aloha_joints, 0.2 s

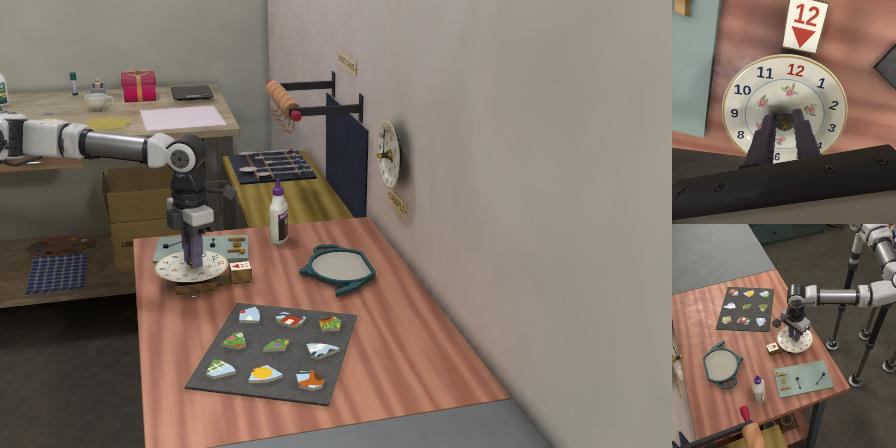R joints -87 79 97 110 102 87 -49, 636 227 59, 0 -1 -100, 40 -92 1, 22. Torso joints 632. Base. Camera 549 -1207 744, 24 89 -39, 97 -26 1
[-1.511, 1.386, 1.692, 1.928, 1.772, 1.521, -0.847, 0.20, 0.632, 0.000, 0.000, 0.000]

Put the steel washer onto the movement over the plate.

[-1.509, 1.376, 1.709, 1.920, 1.786, 1.509, -0.845, 0.19, 0.632, 0.000, 0.000, 0.000]
